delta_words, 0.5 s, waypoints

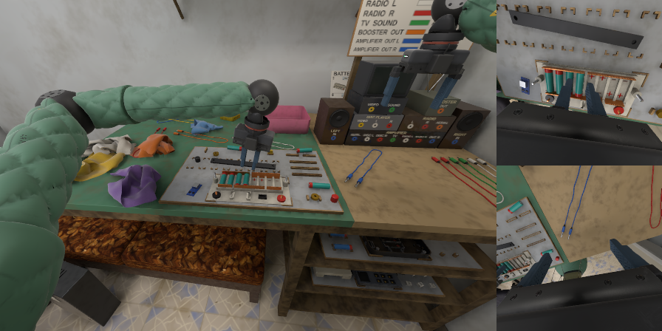R 436 144 500, 0 100 0, 98 0 -21, 110. L 0 332 483, -16 99 1, 96 16 -23, 26. Base. Camera 1231, 0 57 82, 100 0 0

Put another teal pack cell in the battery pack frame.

R down 1 away 1 tipaway 0 L right 30 up 5 away 128 tipnear 6 cw 48 tipright 5 close 1 B500500500
